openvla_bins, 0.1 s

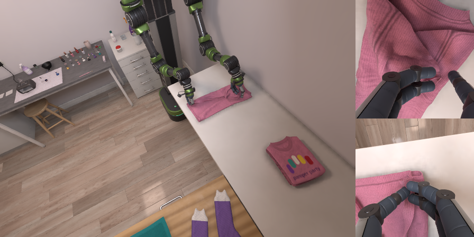R 95 -123 1233, 14 53 83, -40 -74 54, 0, tips 0 -16 145, 12 -4 143, -12 -5 143. L 424 -199 1212, 14 53 83, 65 59 -49, 25, tips 0 65 146, 12 21 131, -12 24 130. Base. Camera 1009, -15 -53 -83

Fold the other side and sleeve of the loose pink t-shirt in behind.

128 128 128 128 128 128 18 128 121 126 128 128 128 128 128 128 128 128 128 128 128 128 51 128 128 128 128 128 128 128 128 128 128 128 128
